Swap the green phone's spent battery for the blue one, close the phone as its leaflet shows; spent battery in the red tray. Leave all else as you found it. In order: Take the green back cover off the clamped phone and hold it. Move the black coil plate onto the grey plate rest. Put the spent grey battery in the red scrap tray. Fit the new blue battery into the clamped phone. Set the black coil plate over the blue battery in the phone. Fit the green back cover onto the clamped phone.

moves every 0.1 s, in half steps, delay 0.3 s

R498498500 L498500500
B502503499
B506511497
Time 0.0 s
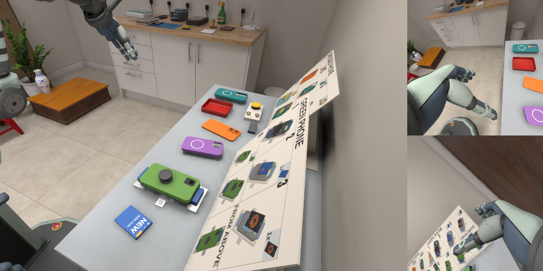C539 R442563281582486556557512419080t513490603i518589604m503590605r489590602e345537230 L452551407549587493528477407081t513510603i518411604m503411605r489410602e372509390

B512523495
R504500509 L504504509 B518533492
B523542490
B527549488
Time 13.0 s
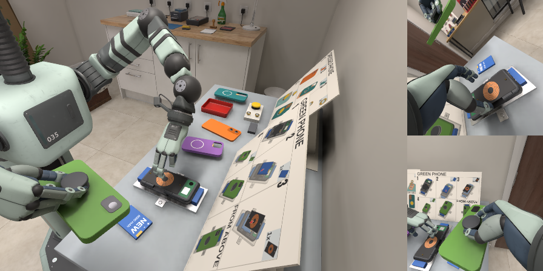C539 R452567302546564561580500440011t514524603i513558605m505538552r491536547e350556264 L479604346495600499534502594062t513498604i520423605m505423605r491466556e463535433

Ri503479492
hold
hold
hold
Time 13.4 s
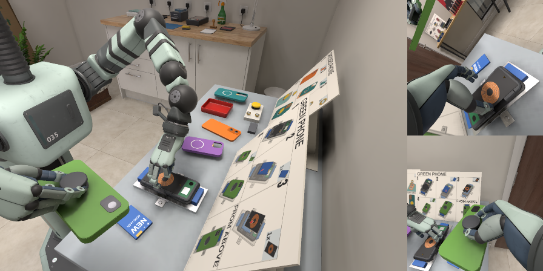C539 R452567302546564561580500440011t514524603i513557605m505538552r491536547e349556264 L478607343501600502542498591062t513498604i520423605m505423605r491466556e462534426

hold
R501498504 L499498504
hold
R499498504
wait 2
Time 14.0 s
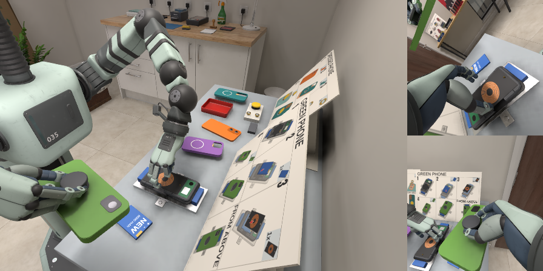C539 R452567302546564561580500440010t514524603i513558605m505538552r491536547e350556264 L478607343501600502542498591062t513498604i520423605m505423605r491466556e462534426

L498514509497500503500
Rt500517494i503478492 L495530513493500506500
L496534511
L497526507
L497514503
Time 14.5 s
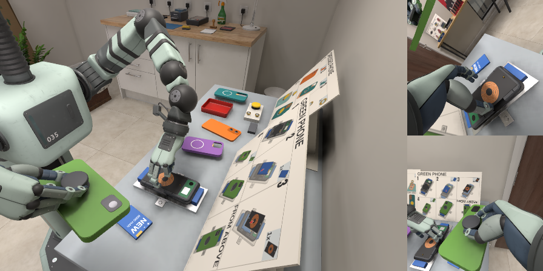C539 R452567303546564561580500440010t514524603i513558605m505538552r491536547e350556264 L478608344500600501542499591062t513498604i520423605m505423605r491466556e463535427

hold
hold
hold
L500500502499502502500t500497500i500503500m500502500
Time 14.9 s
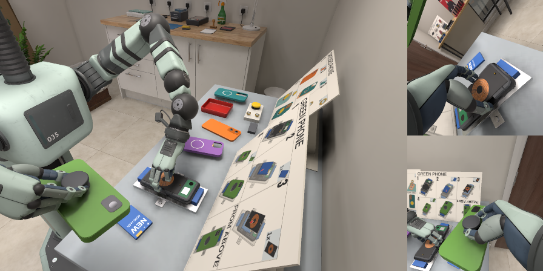C539 R452567303546564561580500440011t514524603i512557605m505538552r491536547e350556264 L477614345498600499542502591062t513498604i520423605m505423605r491466556e465538428

Lt500494500i500506500m500505500
hold
L499500502t500498500i500501500m500501500
Lt500494501i500503501m500501500r500500498
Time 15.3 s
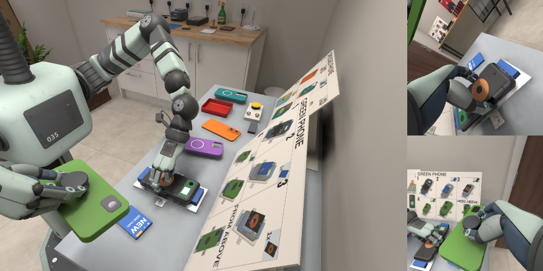C539 R452567303546564561580500440011t514524603i512557605m505538552r491536547e350556264 L477614345497600498543502590060t513497604i520425605m505424605r491466556e465538428

Rt499517495
Lt500493500i500504500m500502500r500500497
hold
Lt500495500m500503500r500500498
L499496502i499504500r500500498
L499490502
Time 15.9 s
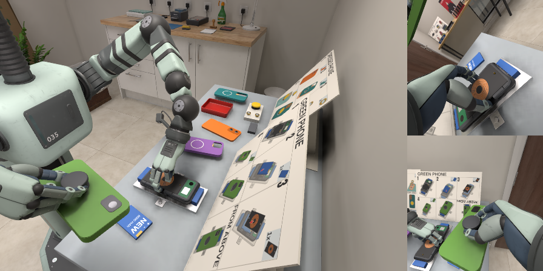C539 R452567303546564561580500440011t513524603i512557605m505538552r491536547e350556264 L477614345497600498543503590055t513494605i520427606m505426605r491466554e465539428

L499480502
L499472502t500494500m500502500r500499499
L499470502
L499478502
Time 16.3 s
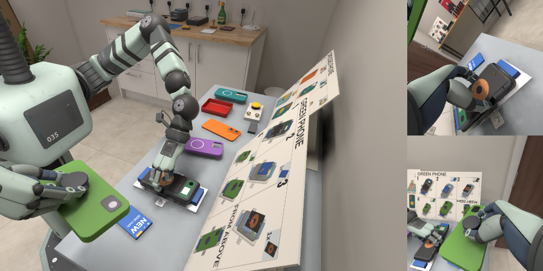C539 R452567303546564561580500440011t513524603i512557605m505538552r491536547e350556264 L477614345497600499543502590055t513494605i520427605m505427605r491466551e465538428

hold
L500498502
hold
hold
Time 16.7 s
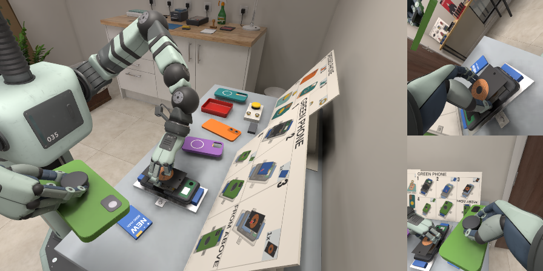C539 R452567303546564561580500440011t513524603i512557605m505538552r491536547e350556264 L477608345497600499543502590055t513494605i520427605m505427605r491465550e463536429

hold
L520498522500488500500
L541498542500474500500
L559496558500464500500e500504553
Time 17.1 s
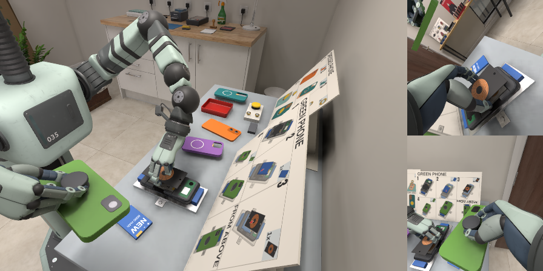C539 R452567303546564561580500440011t513524603i512557605m505538552r491536547e350556264 L477608345497600498543502590055t513494605i520427605m505427605r491465550e464536429

L569494568500456500500e499506560
L572492572500454500500
L572492572500454498500
L572492570500454498500
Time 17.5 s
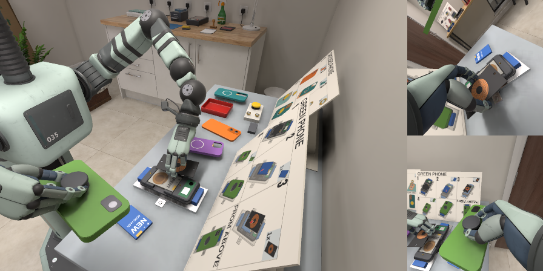C539 R452567303546564561580500440011t513524603i512557605m505538552r491536547e350556264 L487608354498600498523502597055t513494605i520427605m505427605r491465550e463536436

L574492569500452500500
L574494571500452500500
L574494571500454500500
L572496570500454498500
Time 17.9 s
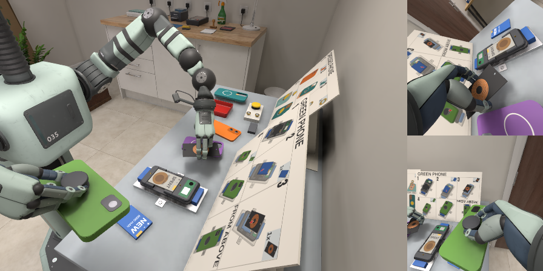C539 R452567303546564561580500440011t513524603i512557605m505538552r491536547e350556264 L504607369499600497487503599055t513494605i520427605m505427605r491465550e462537448

L572498570501454498500
L572500570502454500500
Rt498517495i504478492 L574502569500454500500
L574506569500452500500e513520501
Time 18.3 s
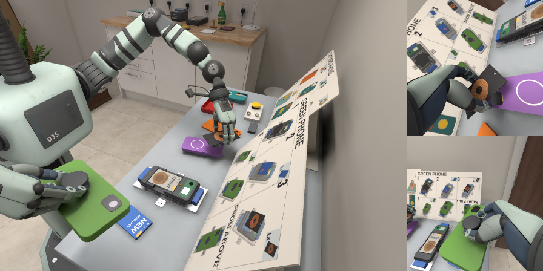C539 R452567303546565561580500440011t513524603i512557605m505538552r491536547e350556264 L520606384500600497454503589055t513494605i520427605m505427605r491465550e460538454

L572506570500452498500
L572506570500454498500
L572506570502454500500
L571508568502454500500
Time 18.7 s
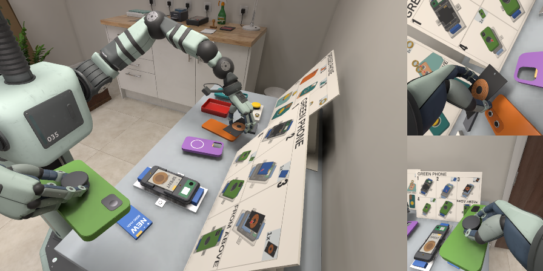C539 R452567303546565561580500440011t513524603i513557605m505538552r491536547e350556264 L537607399501600498425502567055t513494605i520427605m505427605r491465550e462540455

L568508564501456498500
L555508553500464498500
L540506540500472498500
L520502522t501494500i500503500
